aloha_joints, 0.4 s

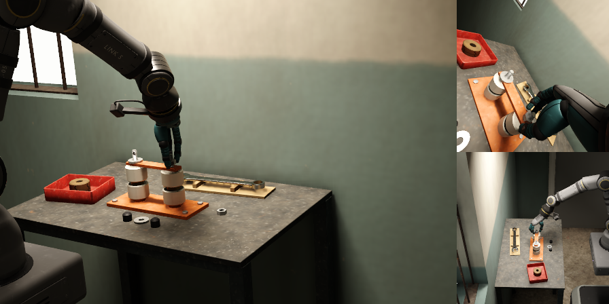R joints 34 15 21 114 35 26 -64, 502 -43 905, -1 -1 -100, 94 35 -1, 26, tips 12 20 105, 20 58 105, 5 59 105. Torso joints 493. Base. Camera -609 -860 1319, 82 50 -28, 51 -86 -6
[0.585, 0.258, 0.363, 1.992, 0.615, 0.447, -1.118, 0.32, 0.012, 0.020, 0.105, 0.020, 0.058, 0.105, 0.005, 0.059, 0.105, 0.493, 0.000, 0.000, 0.000]

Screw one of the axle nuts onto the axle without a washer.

[0.685, 0.618, 0.476, 1.510, 0.416, 1.139, -1.814, 0.32, 0.012, 0.019, 0.105, 0.020, 0.058, 0.105, 0.005, 0.059, 0.105, 0.493, 0.000, 0.000, 0.000]
